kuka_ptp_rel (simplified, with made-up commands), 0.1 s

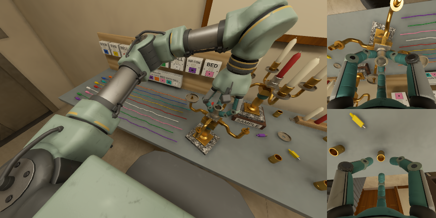R joints 111 77 -107 107 -121 111 -61, 409 -460 92, 1 0 -100, -59 -81 0, 45, tips 0 -31 146, 26 15 147, -27 15 147. L joints 100 9 -72 98 -128 137 155, 416 -23 214, 0 0 -100, -40 92 0, 25, tips 0 20 145, 18 -10 145, -18 -11 145. Torso joints 324. Base. Camera 97 32 498, 61 30 -73, 44 -90 0

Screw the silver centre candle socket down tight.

L: GRIP(9.8)
L: SET_thumb({thumb_x 0.0, thumb_y -15.6, thumb_z -8.9})
L: SET_index({index_x -19.4, index_y 10.4, index_z -13.0})
L: SET_middle({middle_x 18.4, middle_y 11.3, middle_z -13.0})
